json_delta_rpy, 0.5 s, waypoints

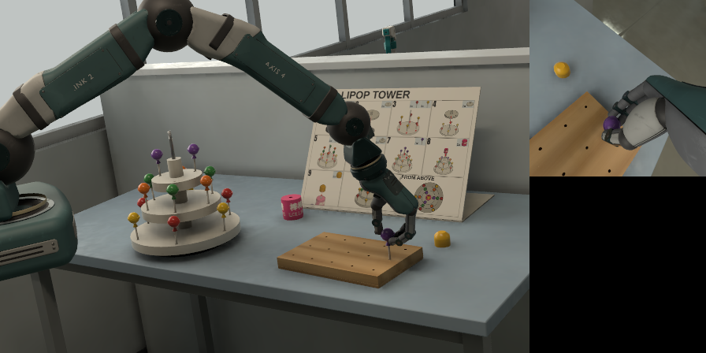R 704 -78 80, -5 46 -89, 60 -70 -39, 18, tips 15 29 125, 22 62 126, 4 61 125. Base. Camera 30 -1349 598, 32 91 -26, 92 -36 -13

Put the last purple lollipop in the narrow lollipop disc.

{"arm": {"position": {"x": -18.2, "y": 25.6, "z": 61.3}, "rotation": {"roll": 0.0, "pitch": -0.1, "yaw": 2.3}, "grip": 0.03, "thumb": {"thumb_x": 1.0, "thumb_y": 7.0, "thumb_z": -2.0}, "index": {"index_x": -0.5, "index_y": -6.1, "index_z": -2.2}, "middle": {"middle_x": 0.0, "middle_y": -2.2, "middle_z": -1.1}}, "base": {"forward": -0.1, "left": 0.1, "turn_left": 0.0}}
